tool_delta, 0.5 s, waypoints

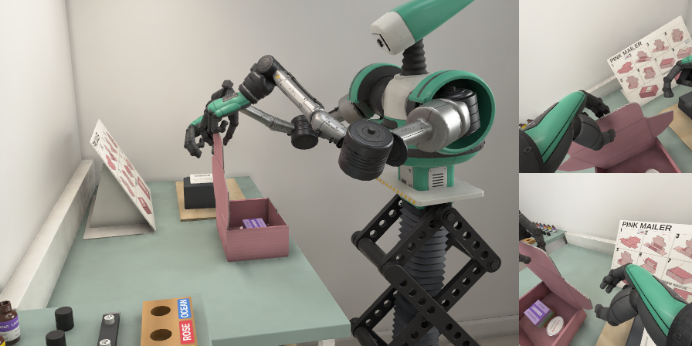R -158 312 1444, 25 77 -59, -92 -1 -40, 30, tips 16 24 124, 24 70 125, 6 69 125, -10 40 66, -21 39 60. L -109 244 1271, -18 97 17, 97 14 19, 20, tips 15 -29 124, 24 -64 125, 6 -63 125, -10 -40 64, -22 -39 60. Base. Camera 1377, 0 25 97, 100 1 0

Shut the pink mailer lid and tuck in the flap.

R502538547500509502499t499500500i500499499m500499499r500500499l500500499 L497499508499501500484t500492500i500510500m500510500r500499504l500499500 B501500500
